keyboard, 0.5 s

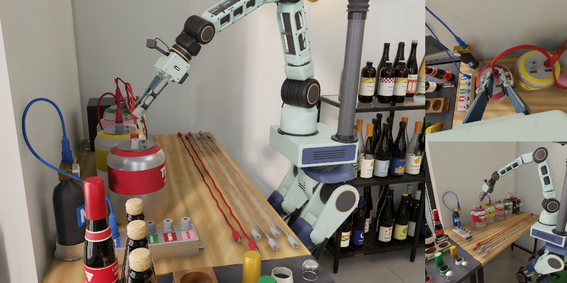R -204 245 1106, -60 76 -24, -37 0 93, 16. Base. Camera 551, 0 29 96, 100 0 0

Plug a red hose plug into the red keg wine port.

> a2 f7 s1 x16
